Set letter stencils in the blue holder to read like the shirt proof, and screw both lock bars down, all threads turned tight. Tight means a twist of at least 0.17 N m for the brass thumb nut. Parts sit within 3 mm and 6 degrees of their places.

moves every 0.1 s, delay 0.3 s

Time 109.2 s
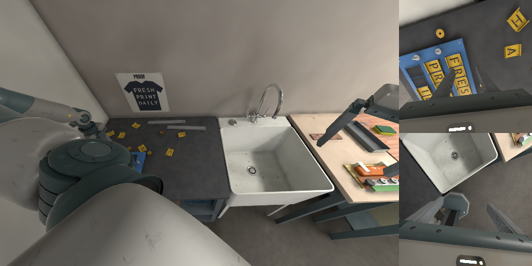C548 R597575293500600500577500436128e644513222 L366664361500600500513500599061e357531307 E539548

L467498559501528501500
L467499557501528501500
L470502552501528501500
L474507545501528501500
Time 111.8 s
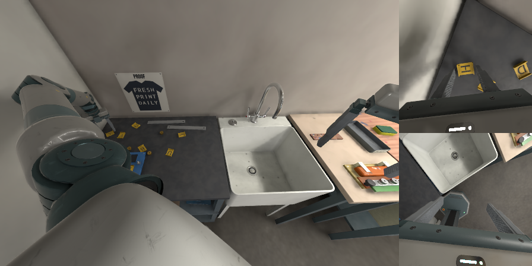C548 R598575293500600500577500436128e645513221 L343673404501600500581500558061e376559341 E539548

L501498499500500500484
hold
hold
hold
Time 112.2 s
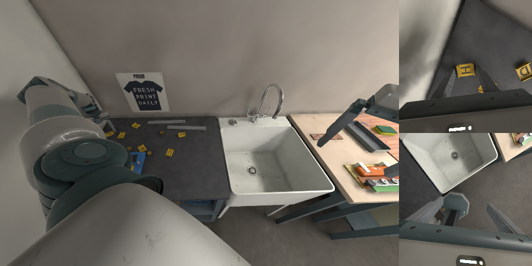C548 R598575293500600500577500436128e644513221 L343675404500600500581500558061e377560341 E539548

L501498498500500500496
hold
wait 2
L500484498
L501470498501501500500
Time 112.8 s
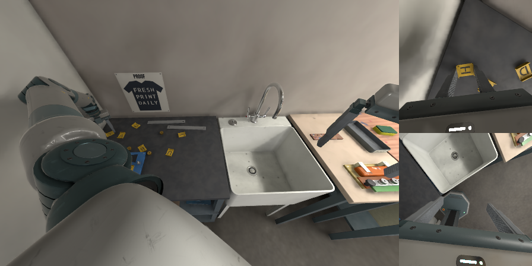C548 R598575293500600500577500436128e645513221 L343675404500600500581500558048e377560342 E539548

L504462495501506500500
L509465490500513500500
L519473481500523500500
L529481474500530500500
L537488467500536500500
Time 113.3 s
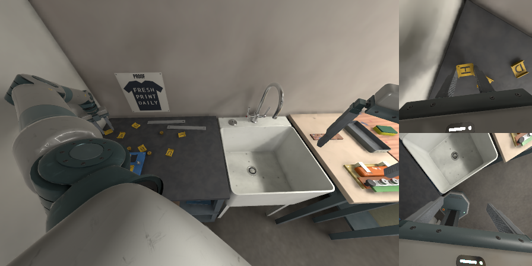C548 R598575293500600500577500436128e644513221 L343668404500600500582500557048e373555336 E539548

L543493462500539500500
L545496460500541499500
L547498459500542499500
L547499459499542499500e490487477
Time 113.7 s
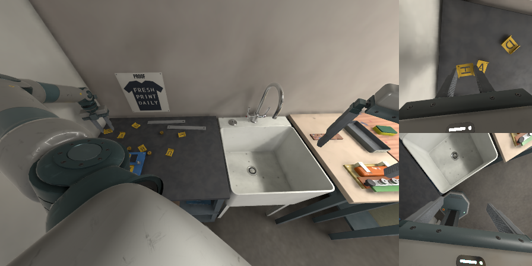C548 R598575293500600500577500436128e645513221 L351661397499600500596501529048e365548325 E539548

L547499458499542499500e492488480
L547499458499542499500e493491482
L546499458499542499500
L546499458500542499500
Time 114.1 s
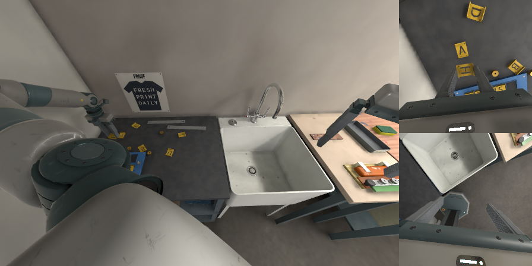C548 R598575293500600500577500436128e644513222 L366660384499600501598501481048e360541315 E539548

L546499459500542499500
L545499460500542500500e499494495
L543500461499542500500e501496500
L539505465499541500500e502499505
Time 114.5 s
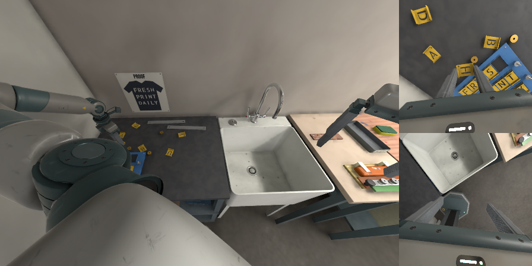C548 R598575293500600500577500436128e644513222 L381660370500600501578501437048e357537310 E539548

L533510470499539500500e503502509
L524516479500534499500
L514520486500528499500
L507515493500518499500
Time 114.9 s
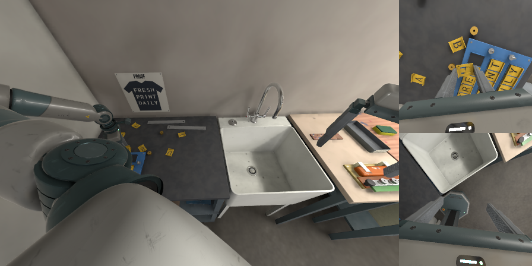C548 R597575293500600500577500436128e644513222 L395661358499600501539501408048e357535309 E539548

hold
L501502498500503500500
hold
hold
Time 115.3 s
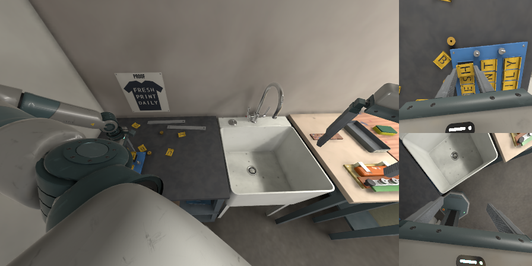C548 R597574293500600500577500436128e644513222 L401666352500600500505500400048e359537313 E539548

hold
hold
hold
L499499500
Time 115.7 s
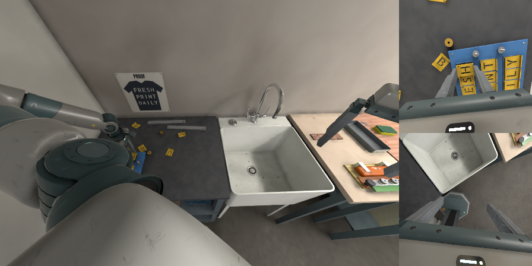C548 R597574293500600500577500436128e644513222 L402667352500600500502500400048e359537313 E539548

hold
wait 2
L501504498
L501508497
L501510497
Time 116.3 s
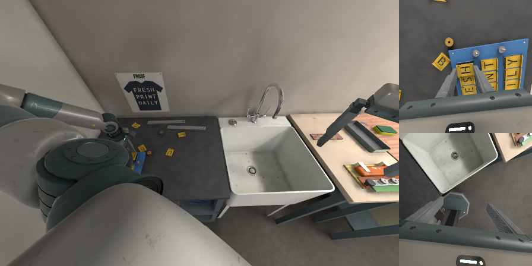C548 R597574293500600500577500436128e644513222 L401667353500600500502500400048e359537313 E539548

L500508498500500500510
L500505499
hold
hold
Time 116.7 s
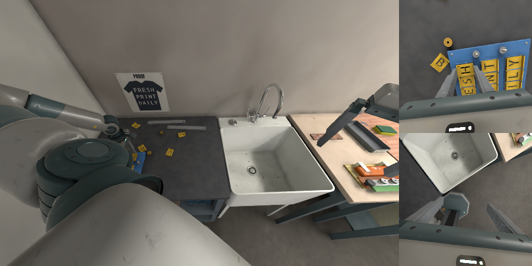C548 R597575293500600500577500436128e644513222 L402670352500600500502500400051e359538315 E539548

hold
hold
L500484499
L500471500
L497468508500496500500
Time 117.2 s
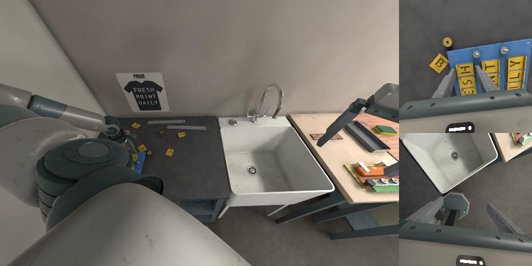C548 R597574293500600500577500436128e644513222 L402671352500600500502500400058e360539316 E539548

L495476519500492500503
L490487536500486500500e501507505
L487494550500481500500
L483498560500477500500
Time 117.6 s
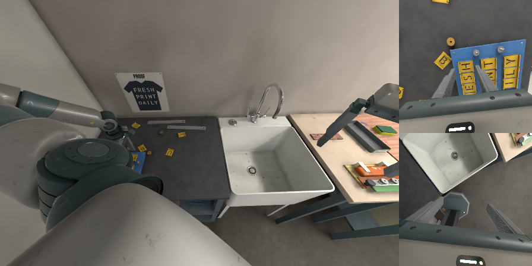C548 R597574293500600500577500436128e644513222 L401663354500600500505500400058e359535312 E539548

L482498566500475500500
L481498568501475501500
L481498568501475501500
L480498568501475501500
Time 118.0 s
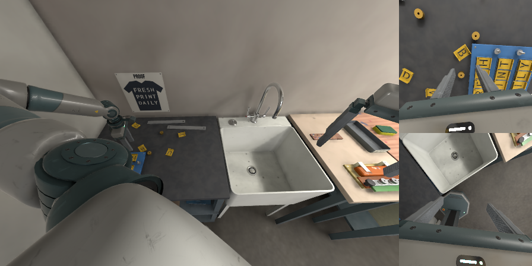C548 R597575293500600500577500436128e644513222 L397662370501600500526499404061e360538315 E539548

L480498569501474500500
L480499569501474500500
L481500567501474501500
L483505561501475501500
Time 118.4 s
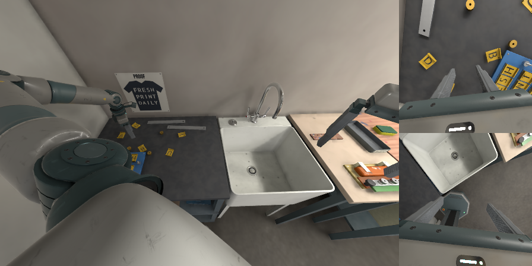C548 R597575293500600500577500436128e644513222 L390661394500600499553499415061e365545326 E539548

L486511552501475501500
L489519535501479501500
L493522520501483502500
L496518508501490502500
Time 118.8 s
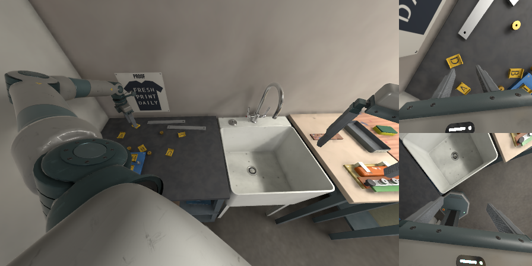C548 R597575293500600500577500436128e644513221 L384662416501600499576499435061e375553339 E539548

hold
hold
hold
hold
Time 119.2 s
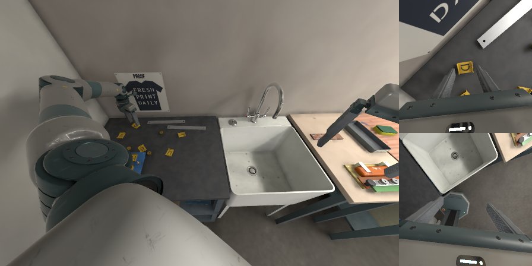C548 R597575292500600500577500436128e644513221 L382669423500600499586499450061e383561347 E539548

hold
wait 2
L500498498
hold
hold
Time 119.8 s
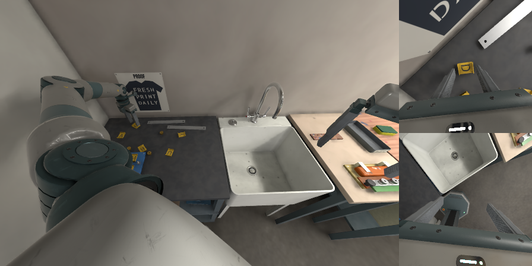C548 R597575293500600500577500436128e644513221 L382670423500600500587500450061e384561348 E539548

L500505498
L501512498
L501514497
L501511498
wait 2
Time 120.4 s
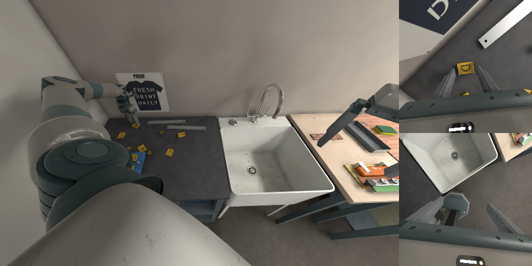C548 R597575293500600500577500436128e644513221 L382671423500600500587500450061e384562348 E539548

hold
L500498498500501500484
hold
hold
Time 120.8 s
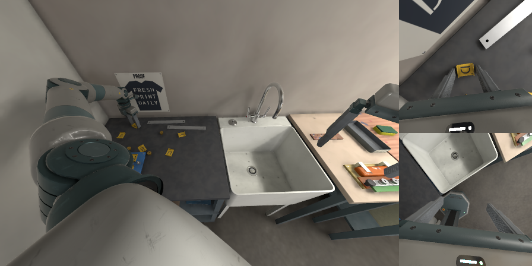C548 R597575293500600500577500436128e644513221 L382674423500600500587500450061e385564349 E539548

hold
hold
L501499499501500500496
hold
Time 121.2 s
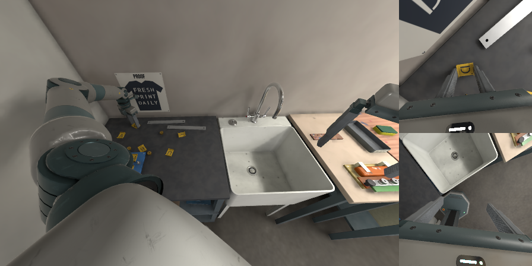C548 R597575293500600500577500436128e644513221 L382674423500600500586500449048e385564349 E539548

hold
hold
L500484498
L500470498500498500500
L501461495500492500500
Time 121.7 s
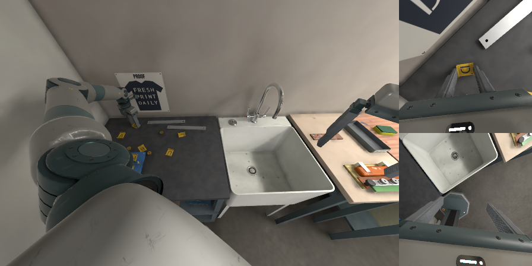C548 R597575293500600500577500436128e644513221 L382674423500600500586500449048e385564349 E539548

L503462490500484499500
L508468481500474499500
L512474473500466499500
L516482463500461500500
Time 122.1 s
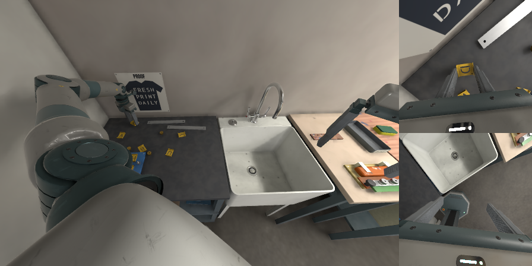C548 R597575292500600500577500436128e644513221 L383666422500600500589501454048e382560346 E539548

L519488456499458500500e476483473
L521493451499458499500e477485472
L522496449499458499500e480488473
L522498448500458499500
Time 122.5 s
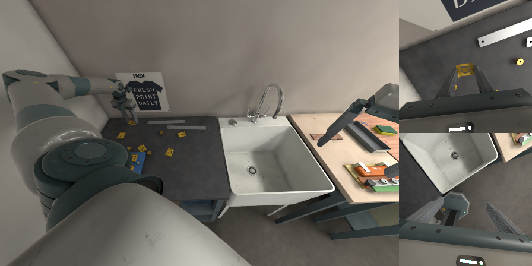C548 R597575293500600500577500436128e644513221 L386658414499600501599501490048e374553339 E539548

L523500448500457499500
L522500450499457499500
L521499453499457499500
L519498457499458499500
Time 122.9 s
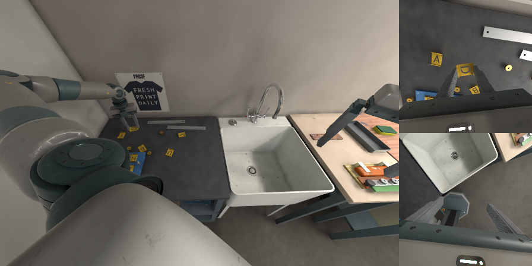C548 R597575293500600500577500436128e644513222 L393657397500600501593500538048e367548329 E539548

L516498461500459500500
L514499466500462500500e494495488
L512499471500467500500
L509499480499477499500
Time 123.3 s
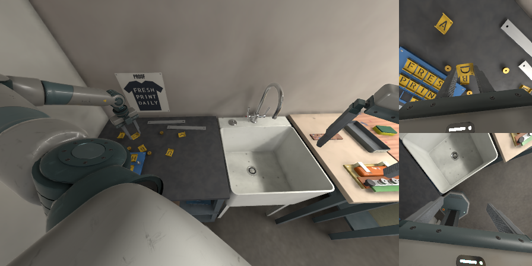C548 R597575293500600500577500436128e644513222 L400657382500600501564500577048e363543322 E539548

hold
hold
hold
hold
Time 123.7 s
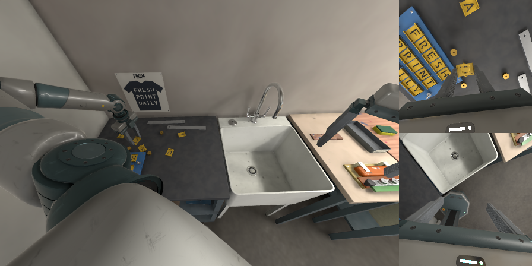C548 R597575293500600500577500436128e644513222 L404657374500600500534500594048e361541318 E539548

hold
B501498504
B503494516
B507488533
B511483550
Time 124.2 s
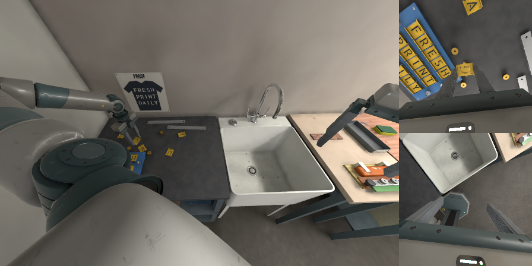C548 R597575293500600500577500436128e644513222 L404657373500600500532500595048e361541318 E539548

B514478561
B515476567
B515476567
B514478562
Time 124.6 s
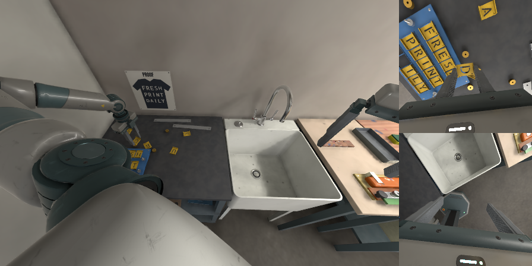C548 R598574293500600500577500436128e645513222 L404657374500600500532500595048e362541318 E539548

B511482552
B508487538
B504493521
hold
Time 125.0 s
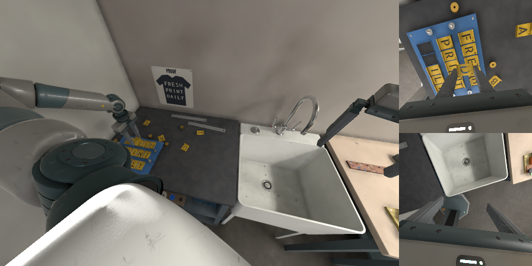C548 R597575293500600500577500436128e644513222 L404657374500600500532500595048e360541318 E539548

hold
hold
hold
hold
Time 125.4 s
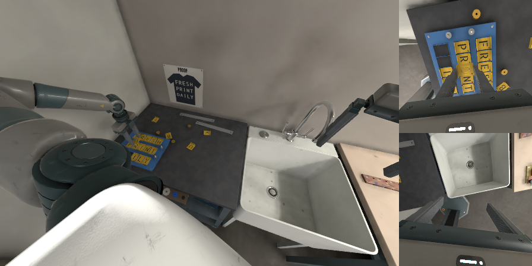C548 R597575293500600500577500437128e644513222 L403657373500600500532500595048e360541318 E539548

L499498498
L490499492
L478499485
L465500477
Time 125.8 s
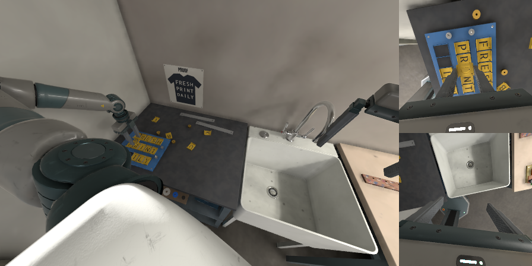C548 R598575293500600500577500436128e644513222 L404657374500600500532500595048e361541318 E539548

L457502472
L456509471e491490475
L461516474
L473523481
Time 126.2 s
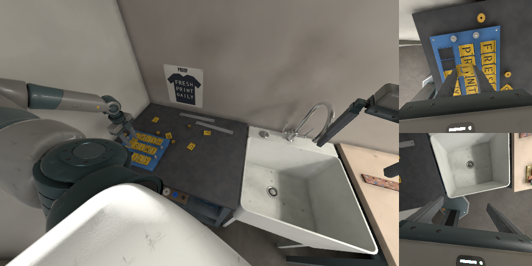C548 R597575293500600500577500436128e644513222 L398657370500600500532500595048e359538314 E539548

L483525488
L493519494
hold
hold
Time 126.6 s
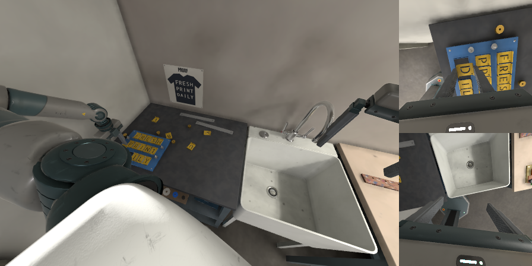C548 R598575293500600500577500436128e644513222 L385662362501600500532500595048e357536307 E539548

L500499498
hold
hold
L500504499
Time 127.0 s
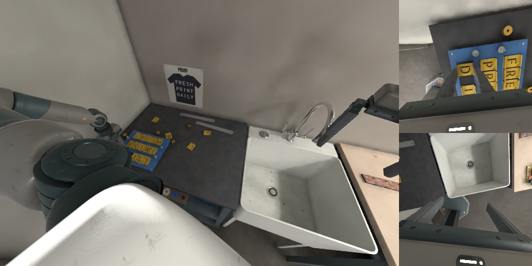C548 R598575293500600500577500436128e644513222 L383667361500600500532500595048e357537309 E539548

L500509499
L500511499
L500509499501500500510
hold
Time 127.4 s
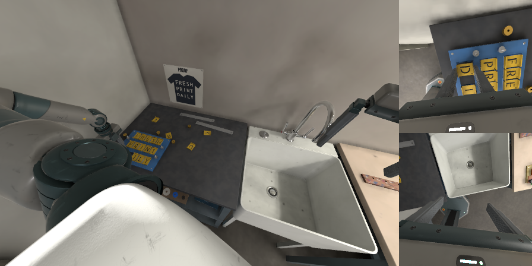C548 R598575293500600500577500436128e644513222 L383667361500600500532500595048e357537309 E539548

hold
hold
R500499498
hold
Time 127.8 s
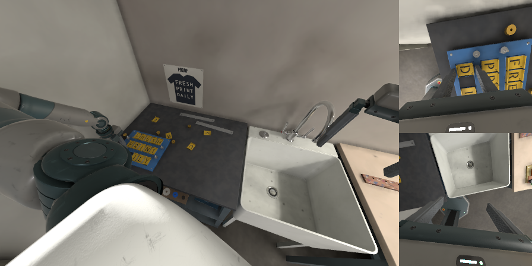C548 R598575293500600500577500436128e644513222 L383671361500600500532500595058e358538311 E539548

hold
L500484499
L500471500e495492484
L503467507
L508475518500500500503
L515486533
